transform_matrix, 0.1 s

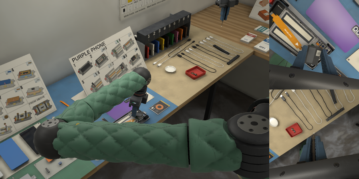R 714 -527 304, 0 0 -100, -32 -95 0, 9. L 670 125 46, 10 7 -99, 57 -82 0, 33. Base. Camera -92 758 994, 59 -49 -64, -64 -77 0
right matrix: 0.949 -0.317 -0.001 0.714 -0.317 -0.949 0.002 -0.527 -0.002 -0.002 -1.000 0.304; gripper: 0.009
left matrix: 0.816 0.568 0.103 0.670 0.565 -0.823 0.065 0.125 0.122 0.005 -0.993 0.046; gripper: 0.033
base: 0.000 0.000 0.000

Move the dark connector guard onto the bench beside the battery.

right gripper: 0.000
left matrix: 0.826 0.554 0.103 0.671 0.550 -0.833 0.064 0.115 0.121 0.004 -0.993 0.057; gripper: 0.031
